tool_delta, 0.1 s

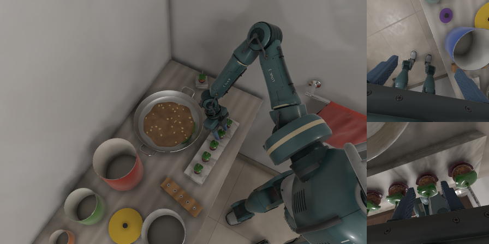R 173 1018 471, 33 91 -26, 63 -1 78, 50. L 27 780 -73, 0 100 0, -42 0 91, 110. Base. Camera 1083, 0 89 46, 100 -1 0

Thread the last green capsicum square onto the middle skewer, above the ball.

R501501503499500500500 B500500500
